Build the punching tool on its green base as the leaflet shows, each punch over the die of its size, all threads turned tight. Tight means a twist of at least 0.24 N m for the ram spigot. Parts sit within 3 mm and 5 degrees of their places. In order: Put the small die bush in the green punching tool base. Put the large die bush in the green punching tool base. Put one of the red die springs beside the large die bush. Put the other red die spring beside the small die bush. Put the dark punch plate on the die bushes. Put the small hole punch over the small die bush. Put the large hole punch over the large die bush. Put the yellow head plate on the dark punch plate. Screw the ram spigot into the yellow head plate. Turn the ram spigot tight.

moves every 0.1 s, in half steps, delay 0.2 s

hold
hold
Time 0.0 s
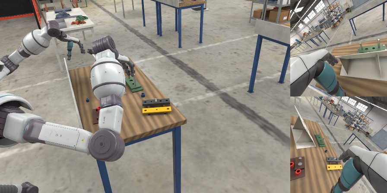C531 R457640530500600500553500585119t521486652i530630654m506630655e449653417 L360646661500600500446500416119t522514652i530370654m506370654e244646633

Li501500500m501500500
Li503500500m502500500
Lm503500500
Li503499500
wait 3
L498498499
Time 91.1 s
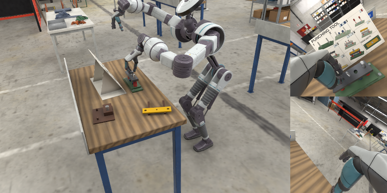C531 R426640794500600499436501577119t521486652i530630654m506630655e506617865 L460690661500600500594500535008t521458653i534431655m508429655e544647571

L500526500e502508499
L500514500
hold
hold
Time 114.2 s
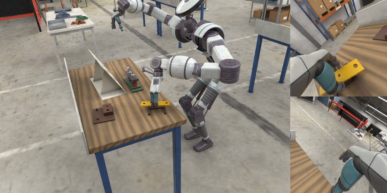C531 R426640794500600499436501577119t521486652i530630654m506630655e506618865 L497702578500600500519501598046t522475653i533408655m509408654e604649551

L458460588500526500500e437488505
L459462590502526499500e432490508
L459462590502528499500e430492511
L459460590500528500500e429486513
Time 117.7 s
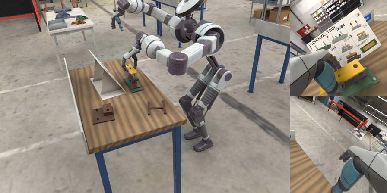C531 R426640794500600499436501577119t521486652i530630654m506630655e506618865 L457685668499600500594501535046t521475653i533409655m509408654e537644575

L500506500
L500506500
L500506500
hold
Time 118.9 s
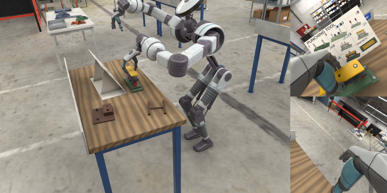C531 R426640794500600499436501577119t521486652i530630654m506630655e506618865 L457689667500600501594500535046t521475653i533409655m509408654e538646575

L500506500
L500506500
L500506500e503498497
L502508499e502500499
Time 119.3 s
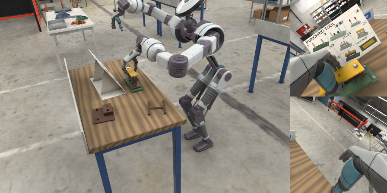C531 R426640794500600499436501577119t521486652i530630654m506630655e506618865 L457691667500600501594500535046t521475653i533409655m509408654e538648575

L500506500e500502500
L501506502e501504498
Le500500500
hold
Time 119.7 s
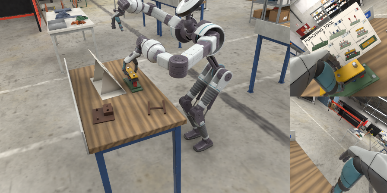C531 R426640794500600499436501577119t521486652i530630654m506630655e506618865 L457693667500600501594500535046t521475653i533409655m509408654e538648575

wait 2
L500500500t501487498i500507499m499506499
L500498500t500499500i500501500m500501500
Lt500501500i500499500m500499500
hold
Lt500500499i500499500m500499500
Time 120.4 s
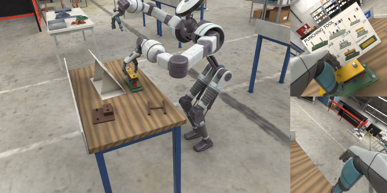C531 R426640794500600499436501577119t521486652i530630654m506630655e506618865 L457693667500600501594500535050t521478653i534407655m509407655e538648575

L502496499t500501500i500499500m500499500
L502480499t500503500i500496500m500496500
L499460502
L488440518500498500500i500498500m500498500e478464517
L477434536t500497500i500503500m500503500e458456535
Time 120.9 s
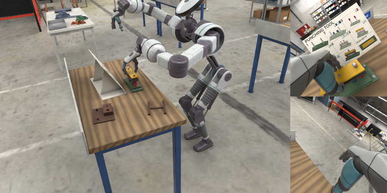C531 R426640794500600499436501577119t521486652i530630654m506630655e506618865 L457689668499600501594500535056t521480653i534404655m509404655e538646575

L461452563500496500500t500493500i500507500m500507500e436466555
L448482583t500490500i500510500m500509500e421482574
L442506591498496501500t500495500i500506500m500505500e417496583
L442522591498496501500t500497500i500506500m500505500e422504586
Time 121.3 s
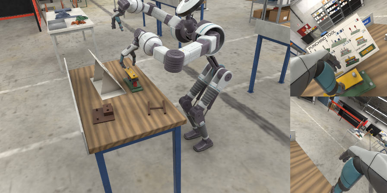C531 R426640794500600499436500577119t521486652i530630654m506630655e506617865 L449679680500600501593500537044t521474653i534410655m509409655e525639586

L443524593500496500500t500497500m500504500e428508586
L445524592501496502500e434508591
L444524590499496502500t500499500i500502500e440510591
L444522590t501492499i499505499m500505499e445508594
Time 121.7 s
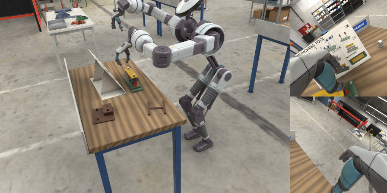C531 R426640794500600500436500577119t521486652i530630654m506630655e506618865 L439683698501600501592499540036t521471653i534415655m509414655e510641606

L442528591501496502500t501500500i500500499m500501500e451510592
L439526587t500499500i500499500e454510598
L434526585501496502500m500498500e461510598
L431524581501496502500e466510596
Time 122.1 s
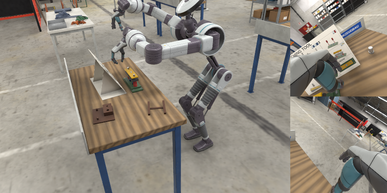C531 R426640794500600499436500577119t521486652i530630654m506630655e506618865 L425689720501600500590499543030t522468653i533417654m509417654e499642627

L428526576501496502500e470512602
L423528573e476512600
L417526569499496504500e481510605
L416526563e485512610
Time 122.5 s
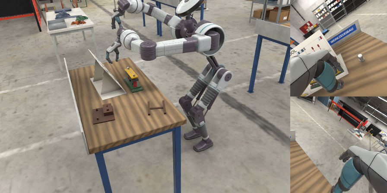C531 R426640794500600499436500577119t521486652i530630654m506630655e506617865 L409694737502600500589498545032t522468653i533416655m509416654e492644650

L412522556501496504500e491510610
L415522544501496504500e497510609
L434518531e501508587
L455510519
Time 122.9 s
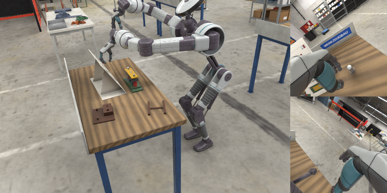C531 R426640794500600499436500577119t521486652i530630654m506630655e506618865 L393699748502600500588498548032t522468653i533416655m509416654e491646675

L477508506
L491504498
hold
hold
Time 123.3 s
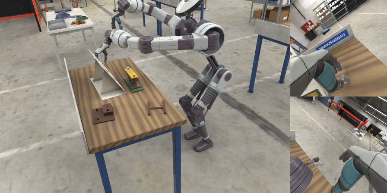C531 R426640794500600499436501577119t521486652i530630654m506630655e506617865 L385701752501600500587499548032t522468653i533416655m509416654e491647684

hold
hold
L501516498
L503532497499498502500
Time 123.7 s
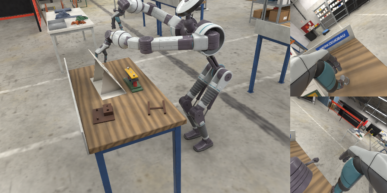C531 R426640794500600499436501577119t521486652i530630654m506630655e506618865 L385701752500600500588500548032t522468653i533416655m509416654e491647683

L501542498
L500542500
L500538500
L501530502
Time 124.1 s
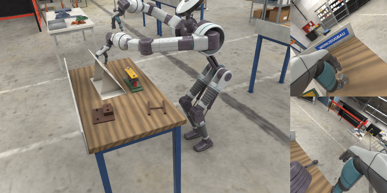C531 R426640794500600499436501577119t521486652i530630654m506630655e506618865 L385708752499600499587501549032t522468653i533416655m509416654e491652682

L500518500
hold
hold
L500500500
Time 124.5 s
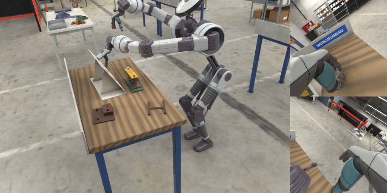C531 R426640794500600499436501577119t521486652i530630654m506630655e506618865 L385713752499600499587501549032t522468653i533416655m509416654e492654683

Lt500498500i500502500m500501500
Lt500495500i500505500m500504500
Li500505500
Lt500496500i500505500m500504500
Lt500496500i500505500m500504500
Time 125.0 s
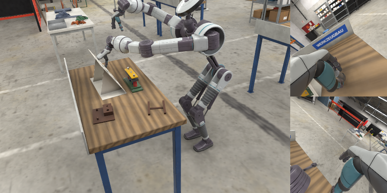C531 R426640794500600499436501577119t521486652i530630654m506630655e506618865 L385713752499600499587501549024t522464653i534420655m509419654e492654683

Li500505500m500504500
Lt500501500i500501500m500504500
Lm500505500
Li500500499
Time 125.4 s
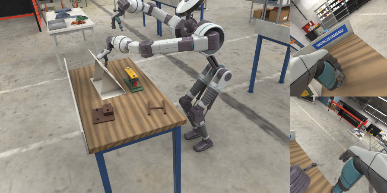C531 R426640794500600499436501577119t521486652i530630654m506630655e506618865 L385713752499600499587501549019t522463653i534423655m509424654e492654683

Lm500505500
Lt500495499i500504499m500501499
Lt500490498i499506499m499502498
L502496499t500492498i499504499m499501498
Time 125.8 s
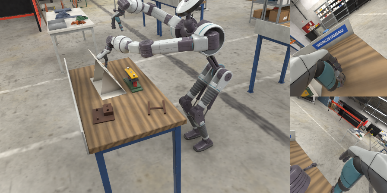C531 R426640794500600499436501577119t521486652i530630654m506630655e506618865 L385713752499600499587501549018t522463653i534424654m509427654e492654683

L502480499500496500500t500492498i499504499e498482501
L507460494500490500500t501491498i499505499m500503499
L528442482500482500500t501490498i499506498
L552434465500472500500t502489498i499507498m500504499
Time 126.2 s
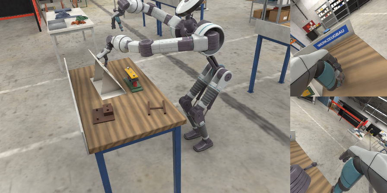C531 R426640794500600499436501577119t521486652i530630654m506630655e506618865 L387708751499600499584501554016t521461653i534424655m509426654e491652682

L571444447500468500500t502488497i499508497m500505498e496472433
L579456439499466498500e500474425
L576464431499464496500e504460426
L574466430501464496500t502487496e506452432
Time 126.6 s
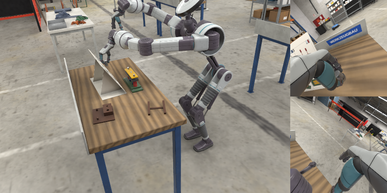C531 R426640794500600499436501577119t521486652i530630654m506630655e506618865 L400698741497600500572502570015t521461653i534424654m509427654e491646668

L570464424499466496500e510448431
L569466421499466496500e513440434
L569468419499464496500e517440435
Re500498500 L566462417501464496500e520438438
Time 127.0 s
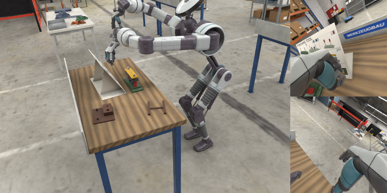C531 R426640794500600499436501577119t521486652i530630654m506630655e506618865 L415691725497600500551502586015t521461653i534424654m509427654e492635652

Re500500500 L564466416500464494500e525424441
L561466415499466496500e533404447
L562464416499466496500e539396454
L564464416499464496500e547390460
